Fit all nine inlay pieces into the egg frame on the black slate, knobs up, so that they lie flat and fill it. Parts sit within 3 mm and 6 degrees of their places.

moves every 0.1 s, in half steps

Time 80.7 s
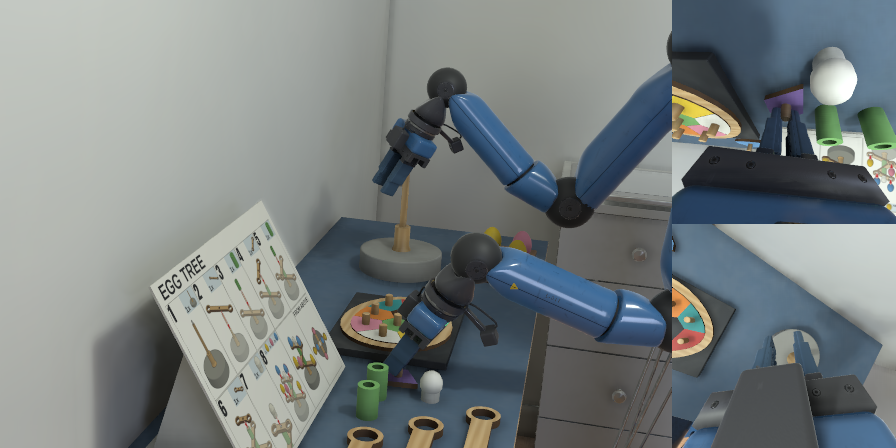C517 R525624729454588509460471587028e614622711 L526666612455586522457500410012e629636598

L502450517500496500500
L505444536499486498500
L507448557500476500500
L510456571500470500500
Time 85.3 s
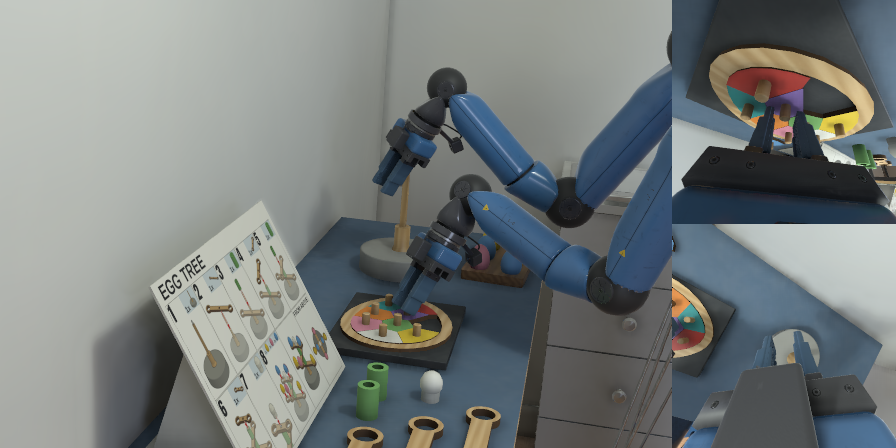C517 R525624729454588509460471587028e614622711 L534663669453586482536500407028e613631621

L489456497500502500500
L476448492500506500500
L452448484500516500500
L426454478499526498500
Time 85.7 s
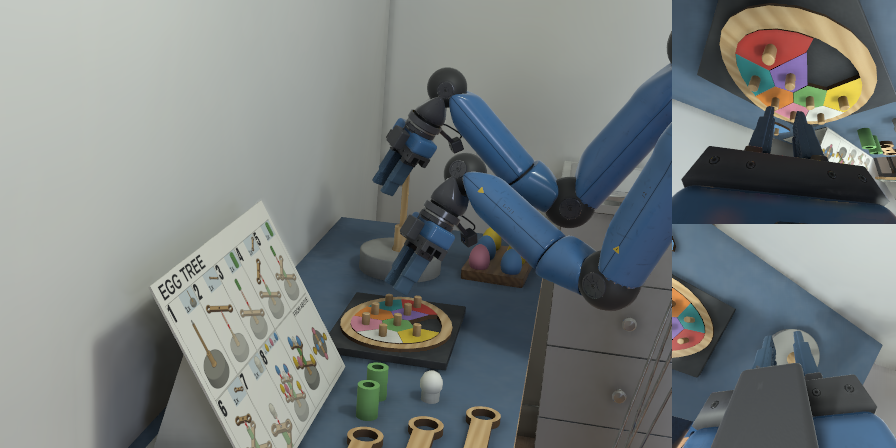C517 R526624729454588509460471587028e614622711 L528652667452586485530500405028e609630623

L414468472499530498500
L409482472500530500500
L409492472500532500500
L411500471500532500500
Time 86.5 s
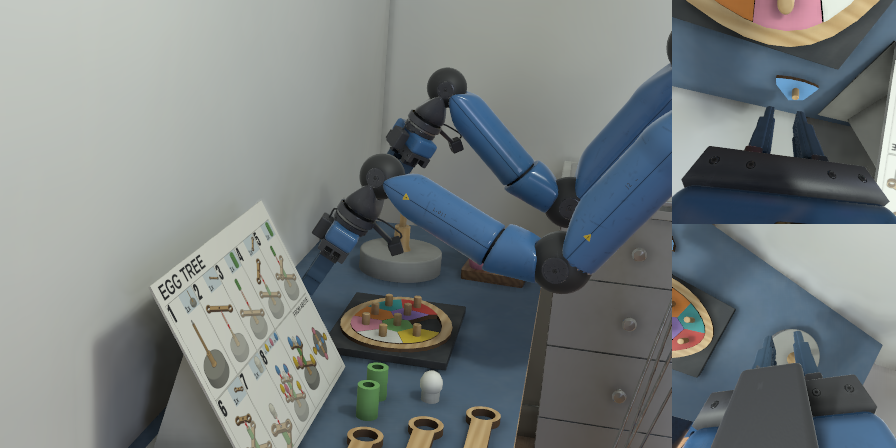C517 R525624729454588509460471587028e614622711 L491650655451587507485500401028e588622618

L455544483501518502500
L475546490501510502500
L490536498
L498522501
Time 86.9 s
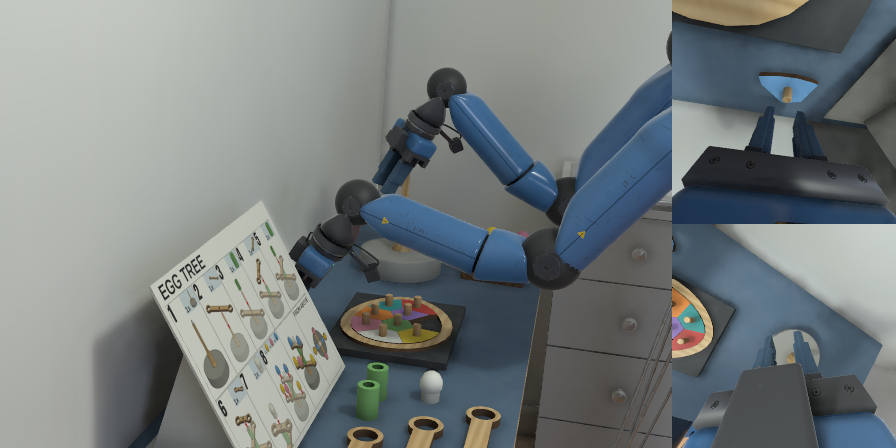C517 R525624729454588509460471587028e614622711 L481660652452586514473500404028e584620616

L503510501
hold
hold
L500500500
L500502500
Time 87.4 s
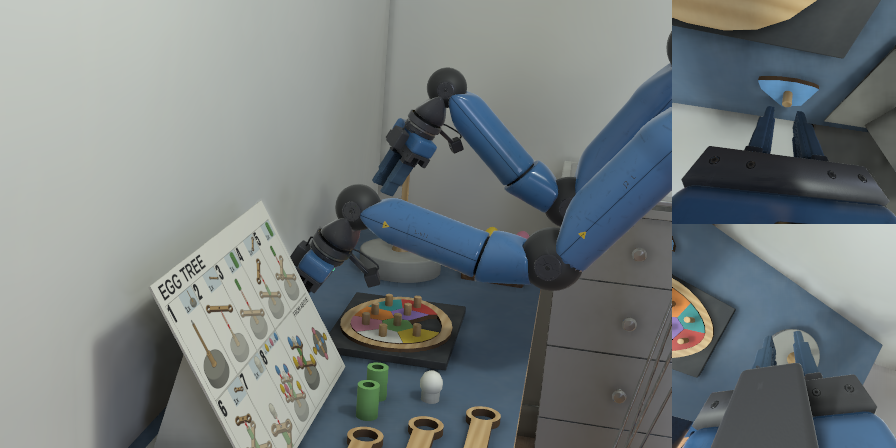C517 R525624729454588509460471587028e614622711 L482662652451586513473500404028e584620616

L500510500
L502520499
L502524499
L500520500
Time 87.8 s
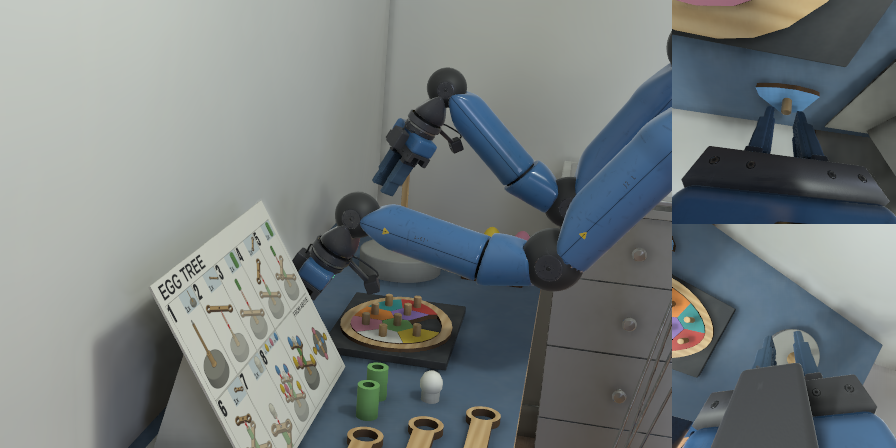C517 R525624729454588509460471587028e614622711 L482665652452586513473500404028e585620616

L500514500
L500508500
hold
L500500500
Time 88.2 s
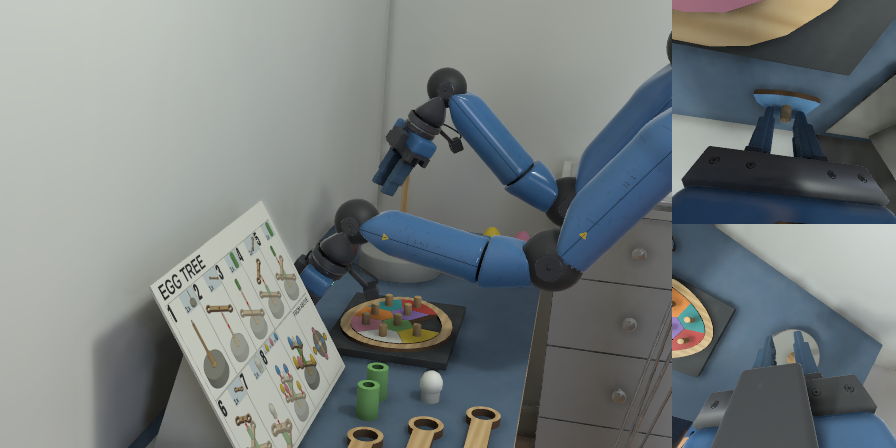C517 R525624729454588509460471587028e614622711 L482668652451586513473500404028e585620616

hold
hold
L500498500499500498472
hold
hold
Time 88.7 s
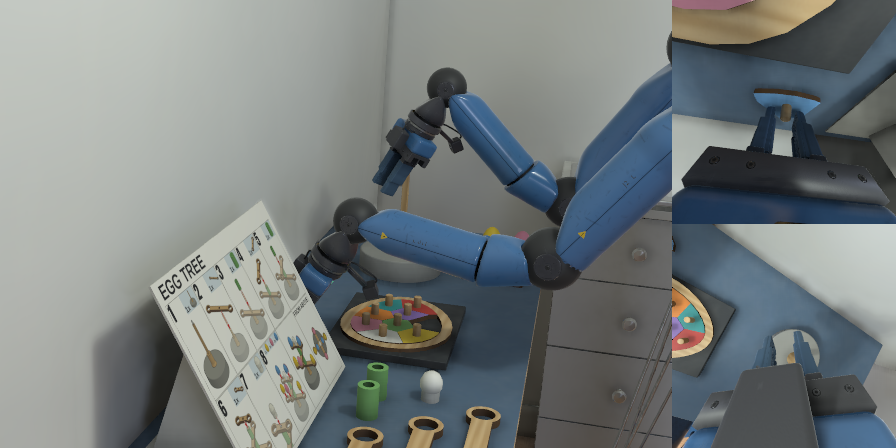C517 R525624729454588509460471587028e614622711 L481668652452587513473500404026e584620616

hold
hold
hold
L502498499
L502490499
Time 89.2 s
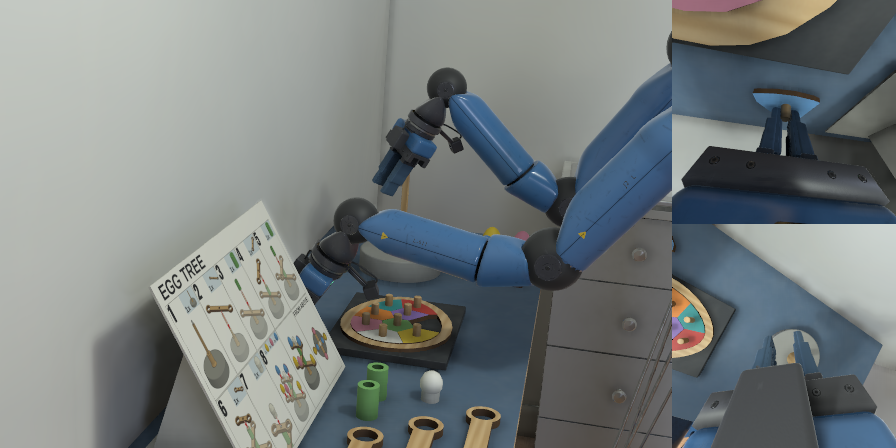C517 R525624729454588509460471587028e614622711 L482667652452587513473500404013e585620616

L502478499
L506460504
L517448507
L542444512501498502500
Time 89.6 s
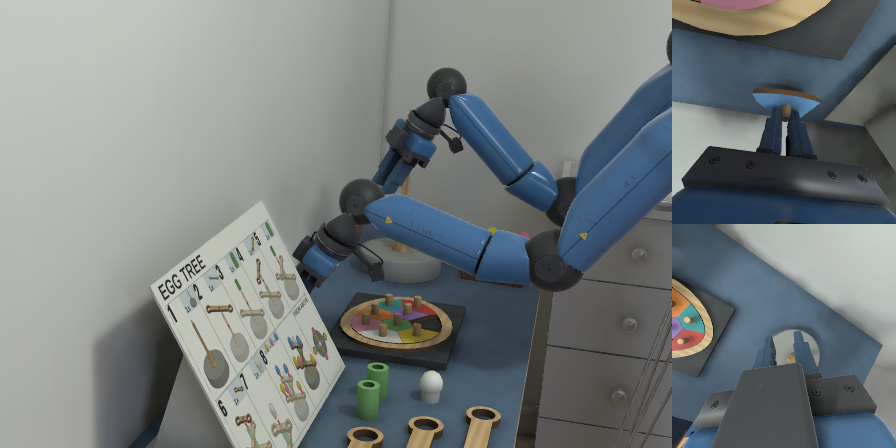C517 R525624729454588509460471587028e614622711 L485658653452587513473500404013e585621617

L566446515501494502500
L582456516500494500500
L591466514500494500500
L594474512500492500500
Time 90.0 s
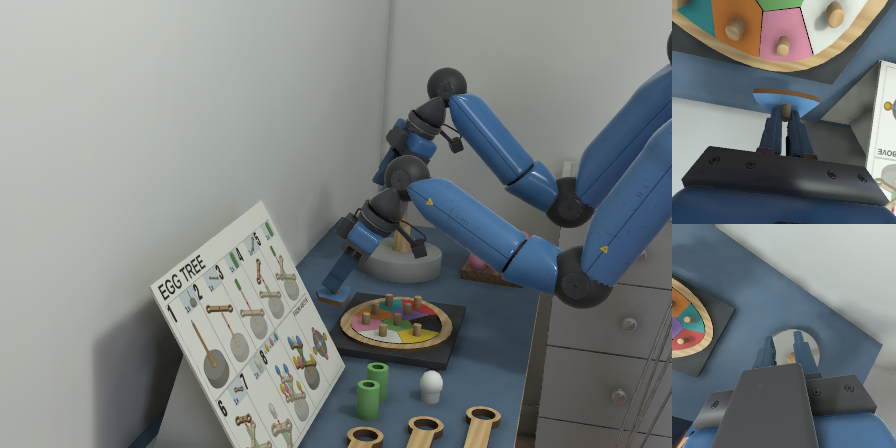C517 R525624729454588509460471587028e614622712 L503649656450586511478500402013e597627616

L596480511500492500500
L598488511500494500500
L599494512499494498500
L599502512501492497500
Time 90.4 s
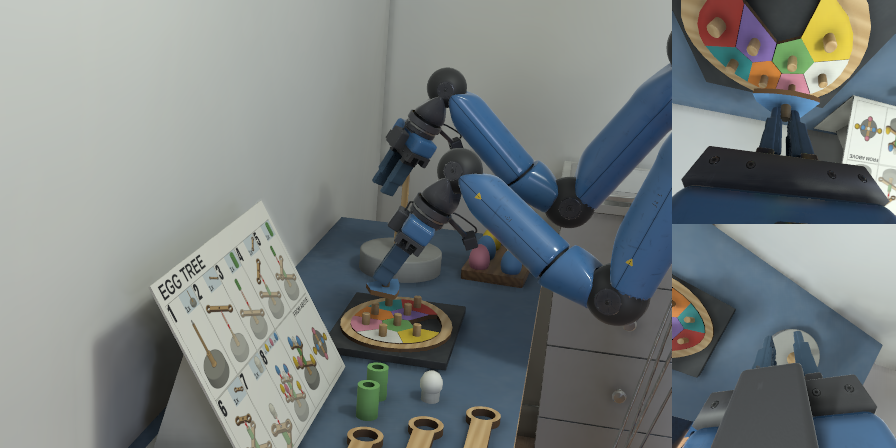C517 R525624729454588509460471587028e614622711 L522646658450586509482500402013e610632613

L595512510501492497500
L582528510499494498500
L564542510500496500500
L539548505500498500500
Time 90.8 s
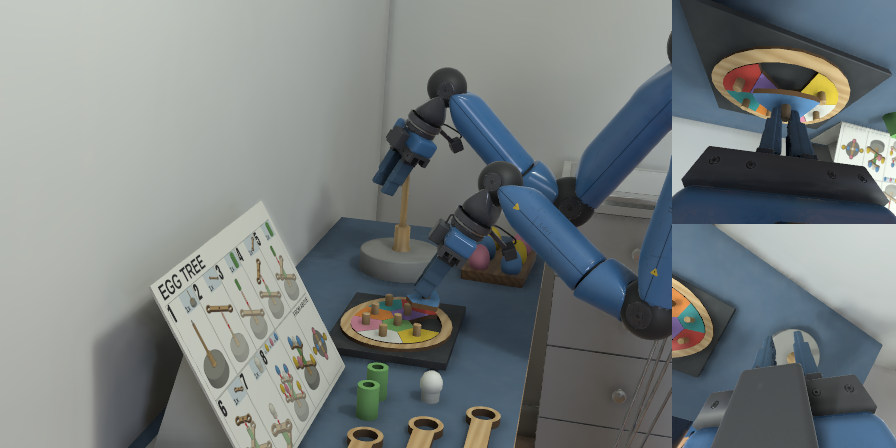C517 R525624729454588509460471587028e614622711 L541653661450586506488500401013e623635608

L516544501
L505532502
L501518502
L500508500
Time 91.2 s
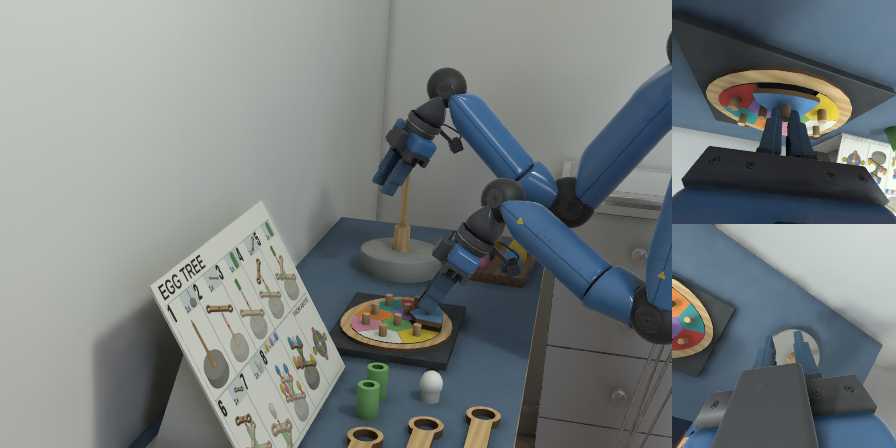C517 R525624729454588509460471587028e614622711 L542660661450587506488500401013e626636605

L500504500
hold
hold
hold
L500502500
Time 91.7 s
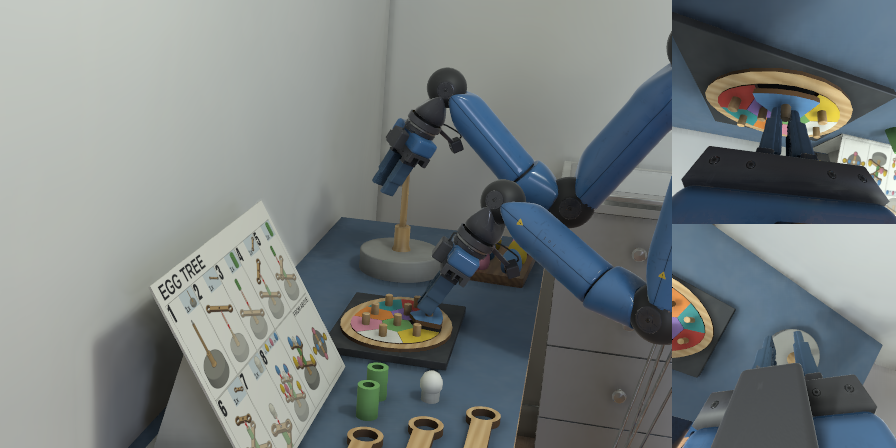C517 R525624729454588509460471587028e614622711 L542660661450587506488500401013e626636605

L500506500
L500510500
L500510500
L500508500
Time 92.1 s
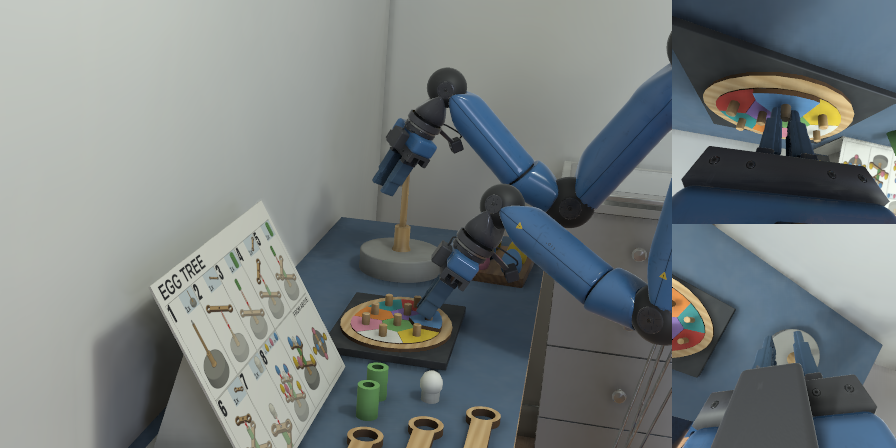C517 R525624729454588509460471587028e614622711 L542662661450587506488500401013e626636605

L500508500
L500508500
L502506499
hold
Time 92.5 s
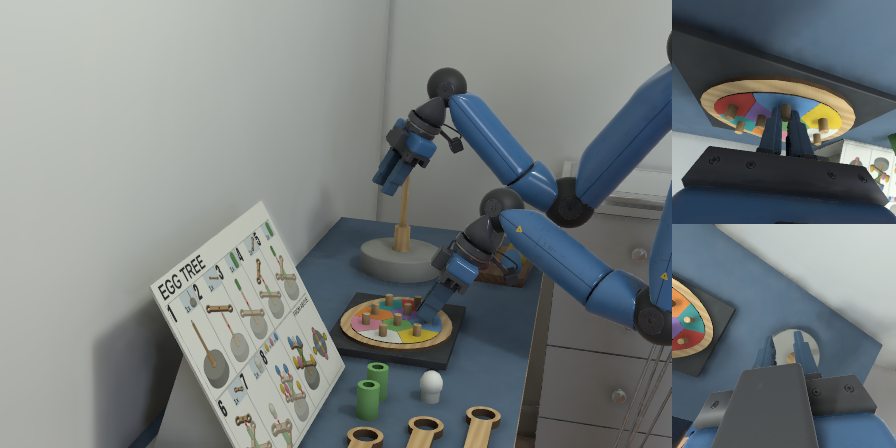C517 R525624729454588509460471587028e614622711 L542664661450586506488500401013e627636604

hold
hold
L500500500500500500515
hold
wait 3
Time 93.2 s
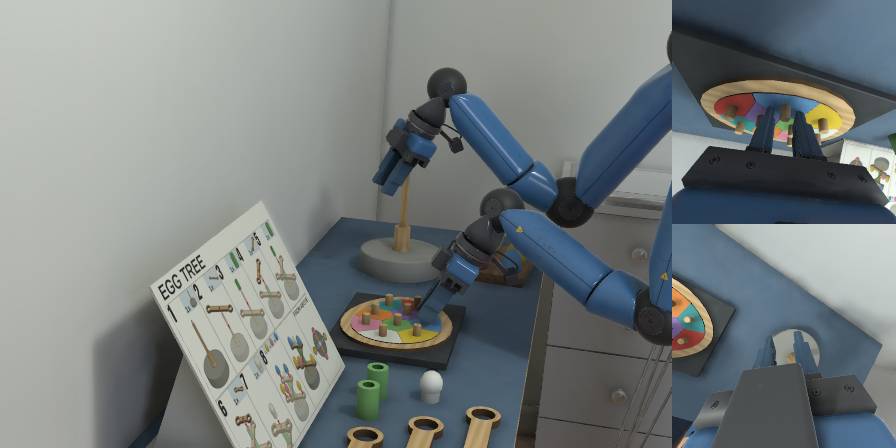C517 R525624729454588509460471587028e614622711 L542664661450586506487500401028e627636604

hold
L500500500
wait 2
L500490500500500500540
L502476499500500500540
L505456497502500499540
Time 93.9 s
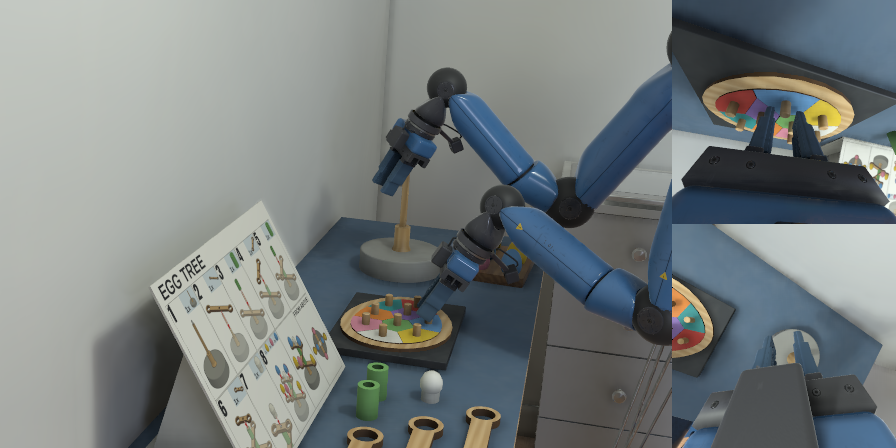C517 R525624729454588509460471587028e614622711 L542662661450586506488500401028e626636605

L512442492502500499540
L528432481504502498534
L544430471504502495500
L548438466505502497500
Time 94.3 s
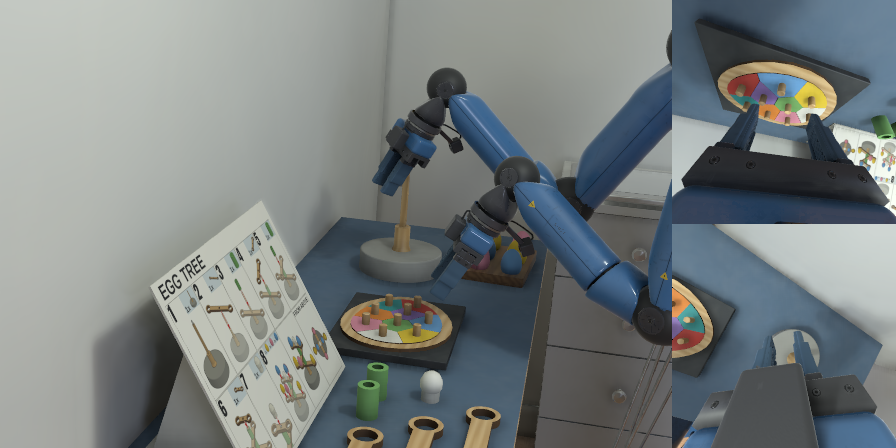C517 R525624729454588509460471587028e614622712 L548647657452587509486503401068e627636604

L547448469505502497500
L540460473504500498500
L532472479504500498500
L520482487
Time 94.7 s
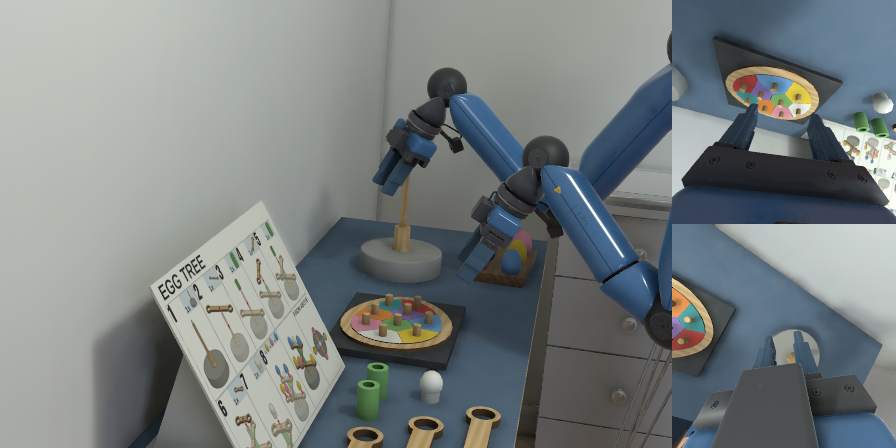C517 R525624729454588509460471587028e614622711 L557638651453587513485507401070e630636601

L512490492
L506496495
hold
L500498500
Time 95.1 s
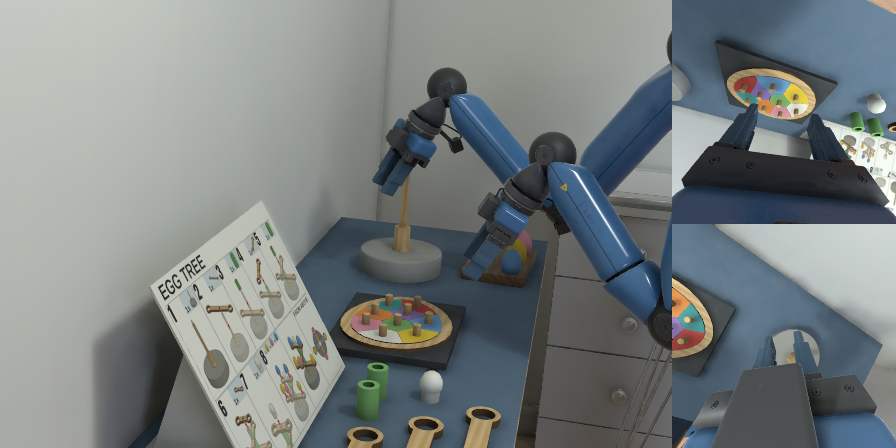C517 R525624729454588509460471587028e614622711 L559636650453587513485507401070e631636600

hold
hold
hold
L500500500
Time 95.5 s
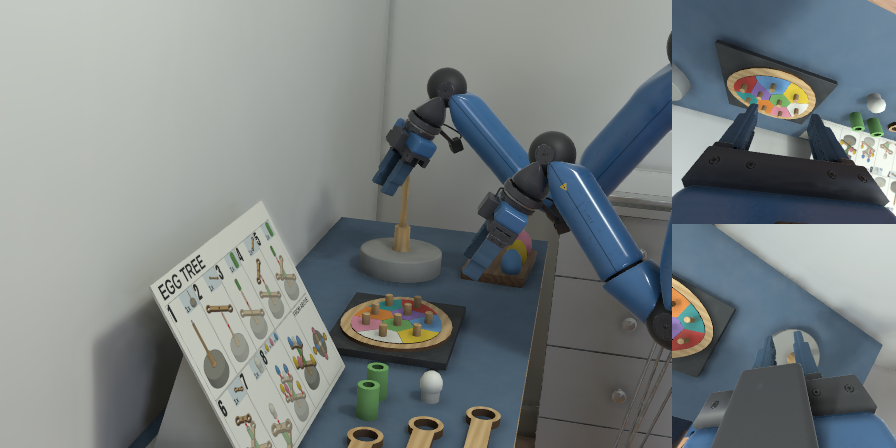C517 R525624729454588509460471587028e614622711 L559636650453587513486507401070e631636600

hold
hold
hold
hold
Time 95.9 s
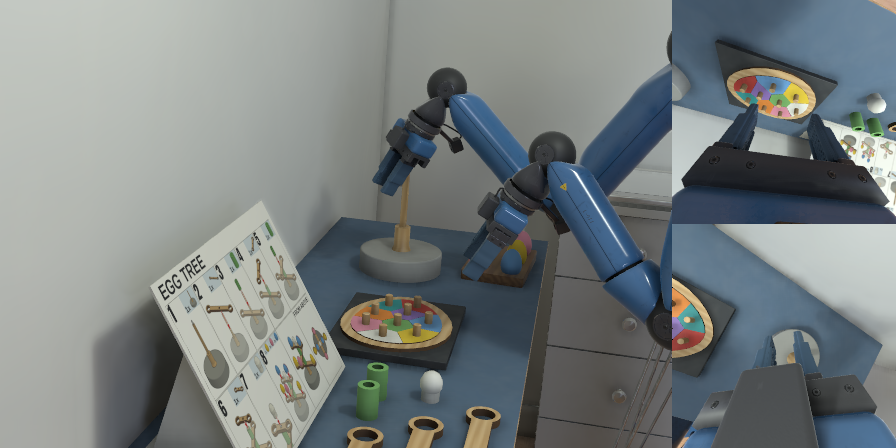C517 R525624729454588509460471587028e614622711 L558636650453587513486507401070e631636600

done
